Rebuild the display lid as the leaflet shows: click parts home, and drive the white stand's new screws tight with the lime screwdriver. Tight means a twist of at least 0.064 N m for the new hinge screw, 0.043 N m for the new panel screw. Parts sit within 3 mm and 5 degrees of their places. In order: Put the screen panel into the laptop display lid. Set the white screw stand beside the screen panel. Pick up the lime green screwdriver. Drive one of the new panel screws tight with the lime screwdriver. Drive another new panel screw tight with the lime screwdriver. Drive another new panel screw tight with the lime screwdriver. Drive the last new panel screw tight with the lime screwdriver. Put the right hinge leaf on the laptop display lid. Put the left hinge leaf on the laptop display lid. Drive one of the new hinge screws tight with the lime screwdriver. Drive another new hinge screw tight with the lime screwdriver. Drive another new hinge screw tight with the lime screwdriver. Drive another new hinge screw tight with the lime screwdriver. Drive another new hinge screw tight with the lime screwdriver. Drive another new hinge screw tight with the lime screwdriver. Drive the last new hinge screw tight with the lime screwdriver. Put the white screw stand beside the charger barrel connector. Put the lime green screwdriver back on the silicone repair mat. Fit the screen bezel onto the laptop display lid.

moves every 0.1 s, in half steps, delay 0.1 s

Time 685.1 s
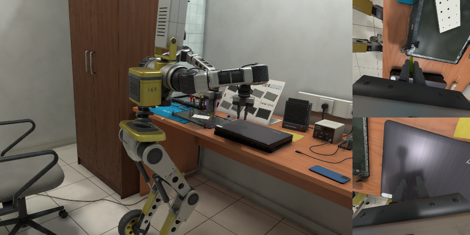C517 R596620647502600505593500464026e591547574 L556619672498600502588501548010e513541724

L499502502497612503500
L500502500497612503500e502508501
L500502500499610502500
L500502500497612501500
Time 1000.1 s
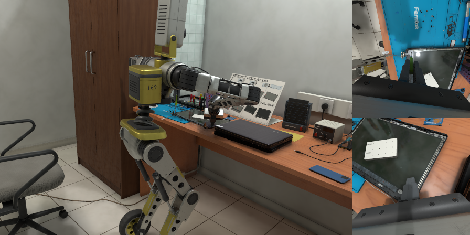C517 R560640683507578563599502487000e589573589 L504617729498600501597502526010e434560743

L501506503497622501500
L502506501497622501500
L502506501497622501500
L502506501497624501500
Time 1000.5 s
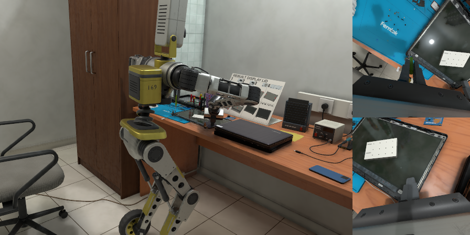C517 R560640683507578563599502487000e589573589 L504617729498600502581503441010e434560743

L502506501497624501500
L500506500497624501500
L500506500497614501500
L500506500499572502500
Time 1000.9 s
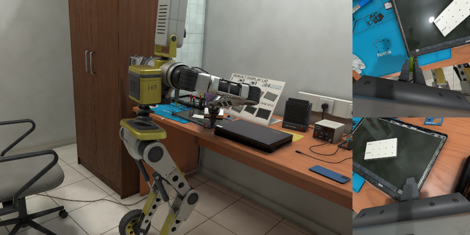C517 R560640683507578563599502487000e589573589 L504617729498600501506502400010e434560743

L500506500499528502500
hold
L500506500500502500500
hold
hold
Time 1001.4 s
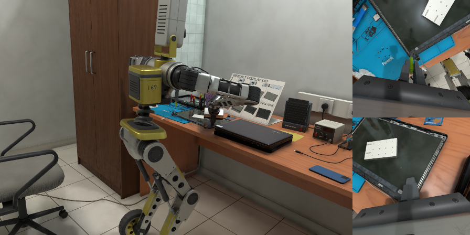C517 R560640683507578563599502487000e589573589 L504617729498600502494502400010e435561743

L500500500
L500496500500494500500
L499496502501452498500
L499498502503406499500
L499500502503384499500
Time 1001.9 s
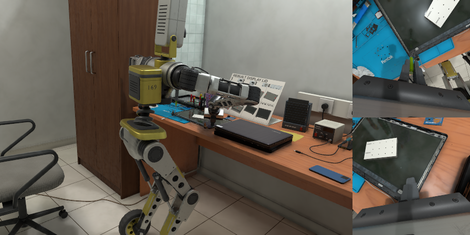C517 R560640683507578563599502487000e589573589 L504616729498600502519502402010e434560743

L500500500503380499500
L500500500501380496500
L500500500503380497500
L499500502503380499500
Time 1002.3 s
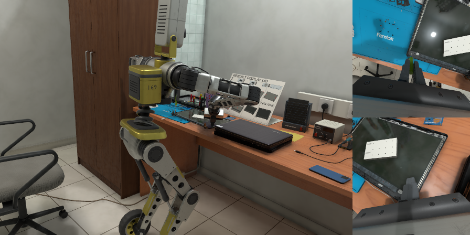C517 R560640683507578563599502487000e589573589 L504616729498600502588502453010e434561743

L500502500501380498500e499494502
L500502500501378496500
L500500500503378497500
L498500499503380499500
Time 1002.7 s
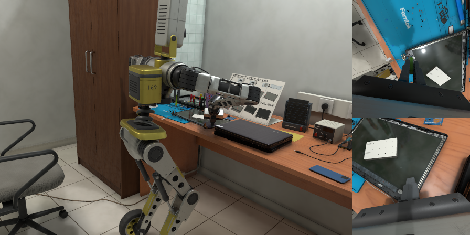C517 R560640683507578563599502487000e589573589 L504616729499600502592501540010e434560743

L498500499503380499500
L500500500503380499500
L500500500503380499500
L501500498503378499500
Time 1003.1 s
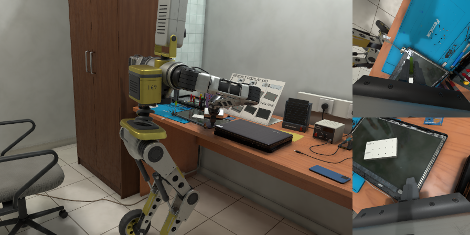C517 R560640683507578563599502487000e589573589 L503616729498600502526499597010e434560743

L501502498503378499500
L503502499503380497500
L502500501503380497500
L502500501503380499500
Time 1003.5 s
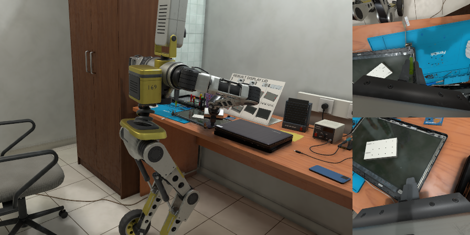C517 R560640683507578563599502487000e589573589 L504617729498600502440497580010e434561743

L502500501503380499500
L502500501503380499500
L500500500503378499500e501494503
L500500500503378499500
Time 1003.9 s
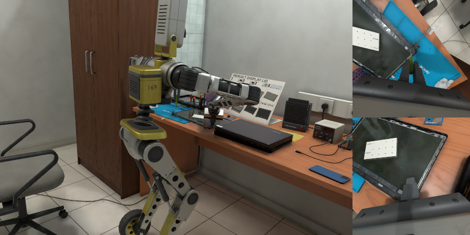C517 R560640683507578563599502487000e589573589 L504616729498600502400498503010e435560743

L502500501503380497500
L502502501503380497500
L501502503503388499500
L502506501501430498500
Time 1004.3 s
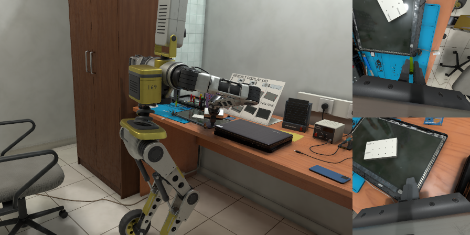C517 R560640683507578563599502487000e589573589 L504617729498600502435500424010e435560743

L500508500500474500500
L500506500
L500506500500508500500
L498506499497550501500
